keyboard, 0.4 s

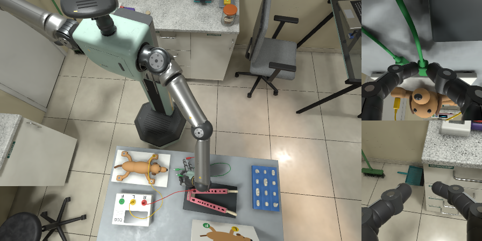R -740 1008 1083, -8 53 85, 99 -1 11, 23, tips 0 -21 145, 23 103 129, 0 19 147, -23 102 129. L -50 1230 58, -55 80 22, -35 1 -94, 6, tips 0 14 144, 23 -92 138, 0 -10 146, -23 -94 136. Base. Camera 1263, -4 94 33, 100 4 0

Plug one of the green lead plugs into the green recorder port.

L> d12 r36 s1 x6 thumb 0 11 7 index 0 7 3 middle 0 -16 11 ring 0 3 2
